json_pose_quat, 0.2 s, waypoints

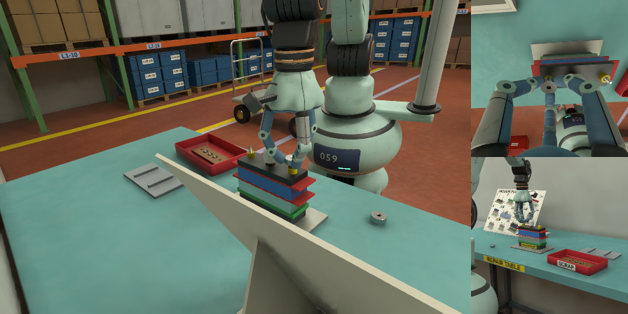R 475 33 141, 0 -1 -100, -73 -68 0, 22, tips 0 -20 145, 16 8 146, -16 11 146. Base. Camera 898 211 357, -74 -52 -42, -55 83 -7
{"arm": {"position": [0.475, 0.033, 0.141], "rotation": [0.002, 0.917, -0.398, 0.001], "gripper": 0.022, "thumb": [0.000, -0.020, 0.145], "index": [0.016, 0.008, 0.146], "middle": [-0.016, 0.011, 0.146]}, "base": [0.000, 0.000, 0.000]}

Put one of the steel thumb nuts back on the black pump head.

{"arm": {"position": [0.474, 0.034, 0.150], "rotation": [0.002, 0.947, -0.320, 0.002], "gripper": 0.024, "thumb": [0.000, -0.021, 0.145], "index": [0.016, 0.008, 0.145], "middle": [-0.018, 0.010, 0.145]}}
